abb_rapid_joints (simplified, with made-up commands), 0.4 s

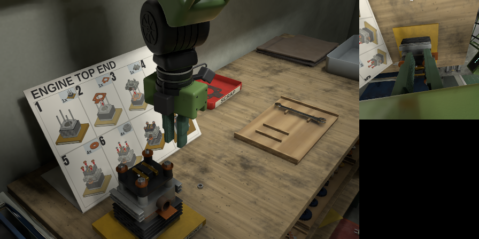R joints -5 11 127 1 42 65, 580 43 194, 0 1 -100, -87 -49 0, 19. Torso joints 559. Base. Camera 66 285 614, 76 -37 -54, -45 -90 -1
MoveAbsJ [-4.5,11.2,126.9,0.6,41.9,64.9], v10, fine, tool0;
g_MoveTo 19.1;
Set_torso [559.0];
Set_base [0.0,0.0,0.0];

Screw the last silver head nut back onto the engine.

MoveAbsJ [2.0,17.2,126.9,0.0,35.9,28.8], v300, fine, tool0;
Set_base [0.0,-0.1,0.0];
